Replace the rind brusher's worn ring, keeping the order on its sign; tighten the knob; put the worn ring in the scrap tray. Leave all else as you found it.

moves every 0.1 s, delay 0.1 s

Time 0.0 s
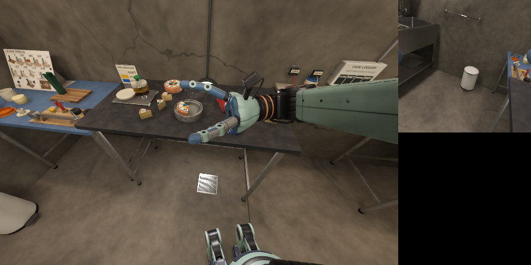C547 R496550308402508483486531594142t500418647i571541647m429541647e549507242

hold
R500498500
R500493500e500493499
R500486499e501485500
R500480500e501480499
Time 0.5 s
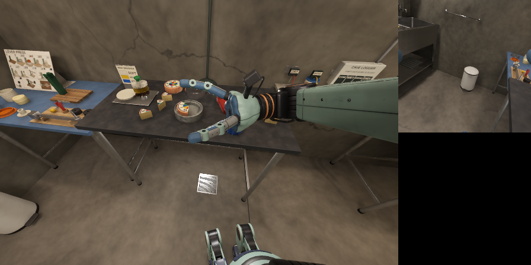C547 R496549308402508483486531594142t500418647i571541647m429541647e549508242

R500475501e501480498
R500475500e500480498
R500478500e500480499
R500480501e501480500
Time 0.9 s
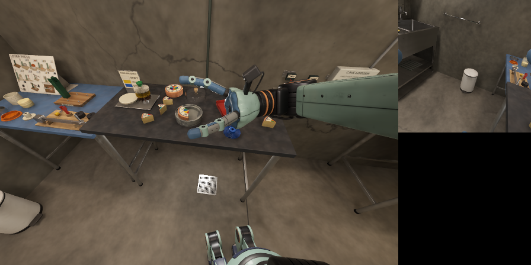C547 R496548309402508483486531594142t500418647i571541647m429541647e550507242

R500479501e500480500
R500479500e500480500
R500478500e500480499
R500480500e500480500
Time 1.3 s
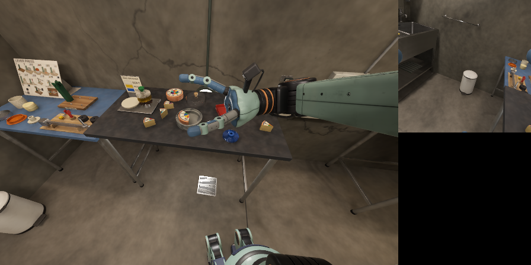C547 R496547310402508483486531594142t500418647i571541647m429541647e550507242

R500480500e500479500
R500480500e500478501
R500483501e501478502
R500487500e501478504
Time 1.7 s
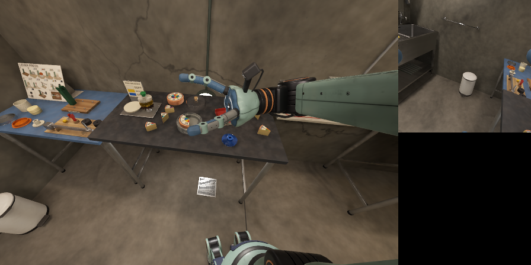C547 R496547311402508483486531594142t500418647i571541647m429541647e550507243

R500493500e501485504
R500499500
hold
hold
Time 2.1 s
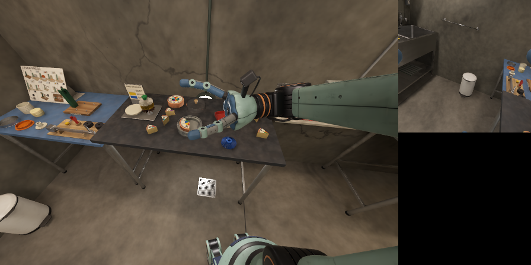C547 R496550311402508483486531594142t500418647i571541647m429541647e550507244

hold
hold
B501501500
B502503499
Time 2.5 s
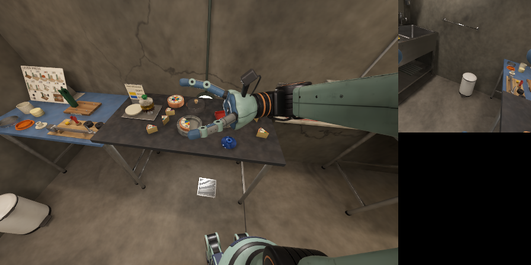C547 R496550311402508483486531594142t500418647i571541647m429541647e550507244

B504506497
B507510495
B509514494
B511517493
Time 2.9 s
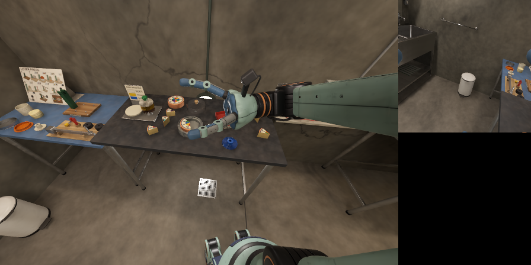C547 R496550311402508483486531594142t500418647i571541647m429541647e550507244

B513520492
B516523490
B518525489
B519527488
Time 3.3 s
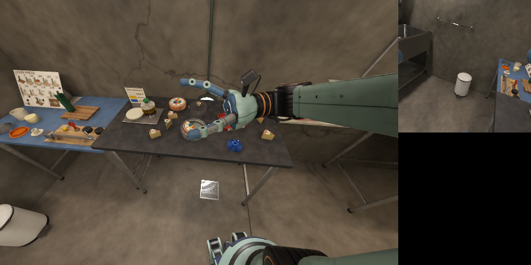C547 R496550311402508483486531594142t500418647i571541647m429541647e551507244

B520530487
B522532486
B523534485
B524535485
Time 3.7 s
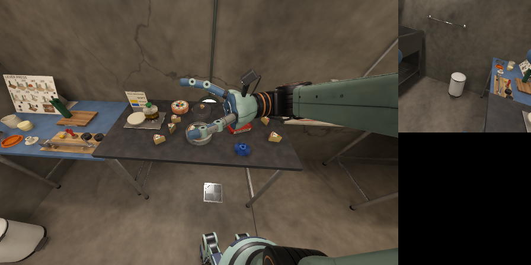C547 R496550311402508483486531594142t500418647i571541647m429541647e550507244

B525536484
B526538483
B526538483
B526538484
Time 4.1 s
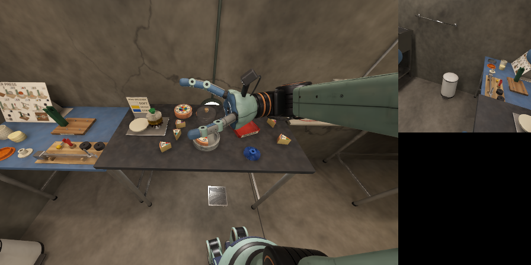C547 R496550311402508483486531594142t500418647i571541647m429541647e552507243

B526538484
B526537484
B526537483
B525537484
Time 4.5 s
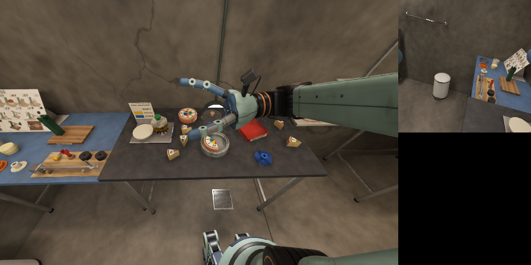C547 R496550311402508483486531594142t500418647i571541647m429541647e550507244

B524536484
B523534485
B522532486
B521530487
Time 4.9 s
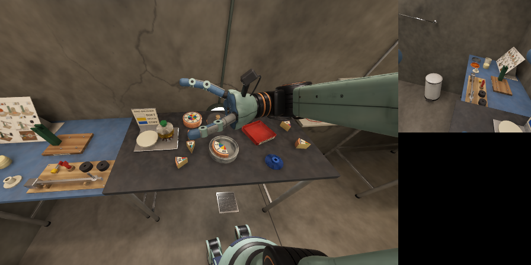C547 R496550311402508483486531594142t500418647i571541647m429541647e550507244

B519527488
B517525489
B515522491
B513519492
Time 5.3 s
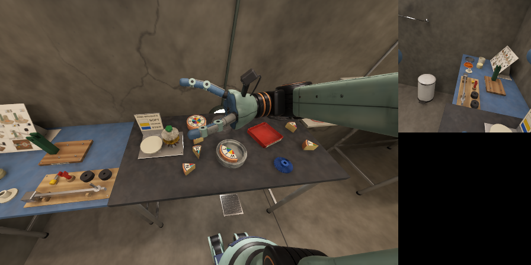C547 R496550311402508483486531594142t500418647i571541647m429541647e550506244

B511516493
B508513494
B506510496
B504507497
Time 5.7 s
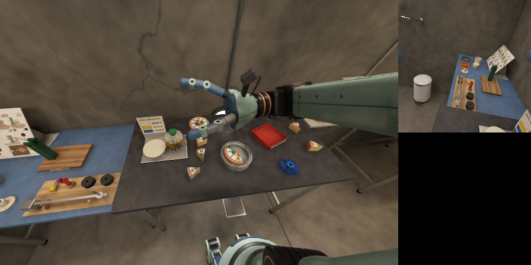C547 R496550311402508483486531594142t500418647i571541647m429541647e551506244

hold
hold
hold
R498507500495499495500t500509500i492495500m508495500
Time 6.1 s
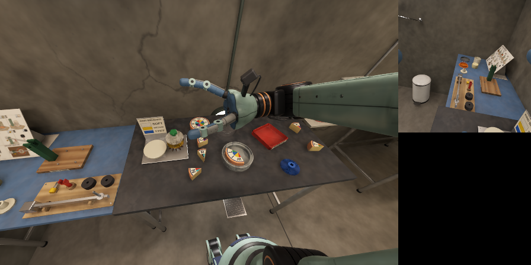C547 R496550311402508483486531594142t500418647i571541647m429541647e550507244

R494515500489499489500t500512500i490494500m510494500
R492526501482499482500t500511500i490495500m510495500
R492535502476500475500t500508499i491495499m509495499
R493542504474503469500t500506500i491495500m509495500
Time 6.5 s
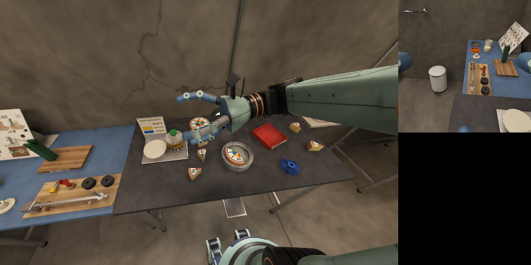C547 R493561311407528477497557582121t500431647i559534647m441534647e550507247

R495545507474507464500t500505500i491494500m509494500
R497546513476513461500t500506500i490494500m510494500
R499544520480518460500t500507500i490494500m510494500
R499538527485522461500t500508500i490495500m510495500
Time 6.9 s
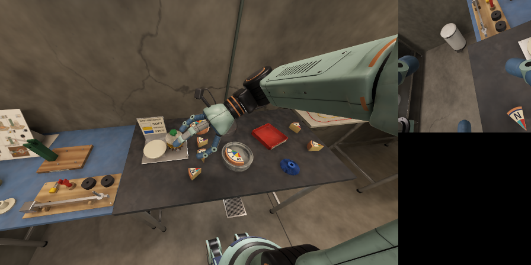C547 R492582317430566475547570554098t500439647i547527647m453527647e550507254

R497532536491527463500t500508500i490494500m510494500
R492525544497531468500t500508500i490494500m510494500
R485517549502533473500t500508500i490494500m510494500
R478510551504532479500t500509500i491495500m509495500
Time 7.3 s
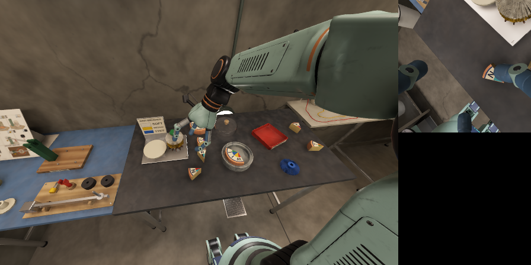C547 R490594335462592492590539517074t500449647i536521647m464521647e546510265

R472505550505531484500t500511500i495497500m505497500
R467504547505531488500t500512500i497498500m504498500
R463506544503531489500t500505500
R467512536498528490500t500507499i489494497m511494497
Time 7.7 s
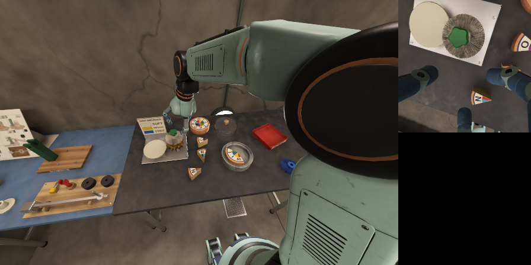C547 R479596354480598509596521481058t500460647i531518647m469518647e537515275

R473518528493525490500t500504500i499500500m501500500
R484518516492519491500t500509498i491495497m508495497
R493515507492512493500t500502500i504503501m495503501
R498508501495505496500i504502501
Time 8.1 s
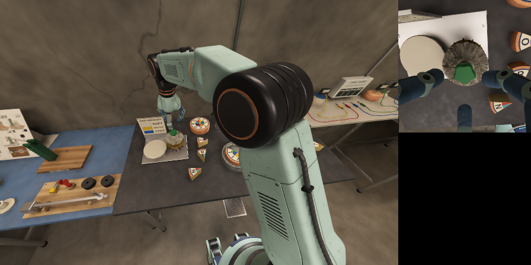C547 R470603365499600502585502448043t500468646i524514645m476514645e520530294

hold
hold
hold
R500506497500502500500i499499500m501500500
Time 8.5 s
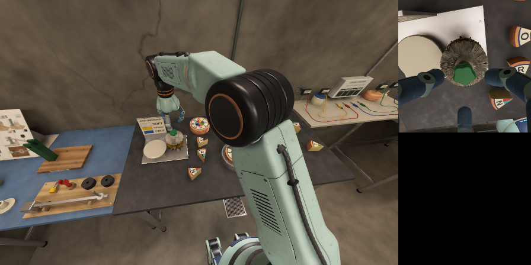C547 R469604365500600500585500447052t500466646i530517647m470517647e519531295

R500513495500504500500t500504499i494497498m505497498
R500519496500504501500t500499500i499500500m500499500
R500523497t500504500i495497499m505497499
R500521499500501500500t500499501i502501501m499501501
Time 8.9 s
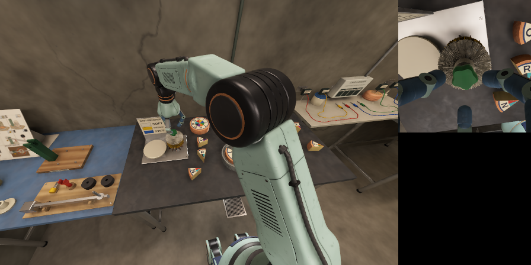C547 R469611363499600500582501443048t500467646i527516646m472516646e519531294

R500515500m499501501
R500508500
hold
hold
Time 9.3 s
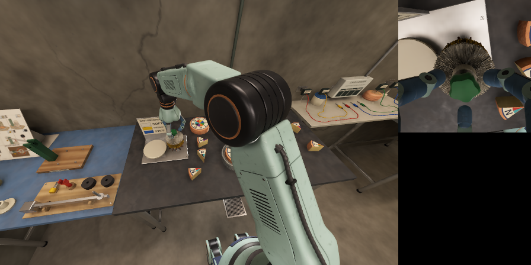C547 R469616363500600500582500443049t500467647i528516647m472516647e519532295

hold
Rt500505500i495497500m505497500
R500501500
Rt500505500
Rt500505500i495497500m505497500
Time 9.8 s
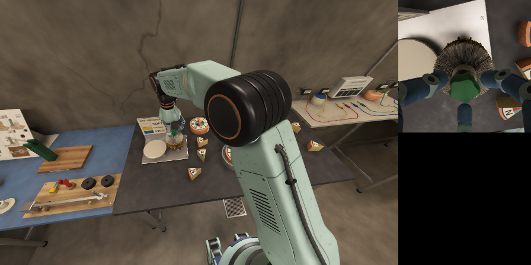C547 R469616363500600500582500443041t500471647i524514647m475514647e519532295

Rt500505500i495497500m505497500
Rt500505500i495497500m505497500
Rt500501500i495497500m501499500
Rt500507497i493496496m508495496
Rt500518492i480488488m521488488
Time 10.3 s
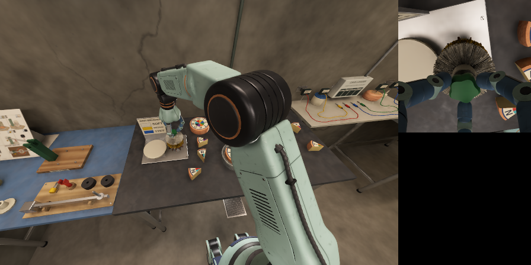C547 R469616363500600500582500443032t500475647i520511647m479512647e519532295

Rt500522489i475485483m527485483
Ri476486485m525485485
hold
Rt500520491
hold
R500498499
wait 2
R499498499500477500500t500520490i476486485m525484485
R499498499500455500500t500522489i475485484m526483483
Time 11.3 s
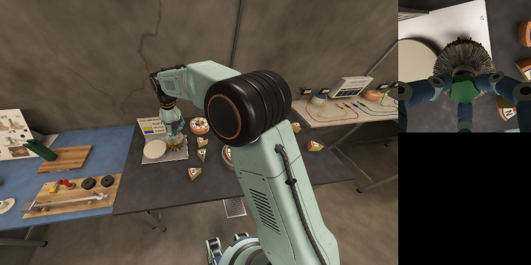C547 R469617363500600500584500446029t500477646i519511646m480512646e519532295

R500498499500447500500t500524488i472483481m529482481
R500498498501445500500t500527486i469482478m532480478
R500498498501445500500t500528485i468481476m533480476
R500498498500444500500i467481476m532479476
